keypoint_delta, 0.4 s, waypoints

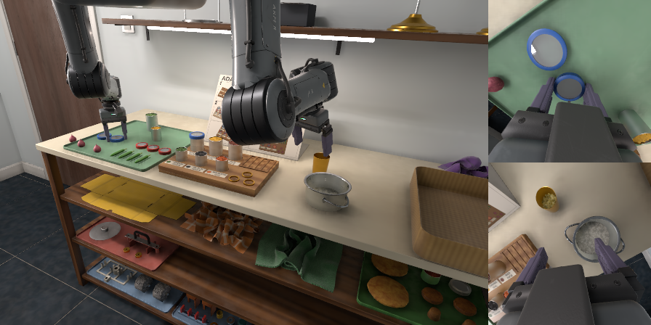R 213 330 819, 25 94 23, 66 0 -75, 94. L -524 470 1186, 0 100 0, 88 0 47, 57. Base. Camera 1289, 1 43 90, 100 -3 0

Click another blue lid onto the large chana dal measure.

R500500500 L556450481491501493506500506 B500500500
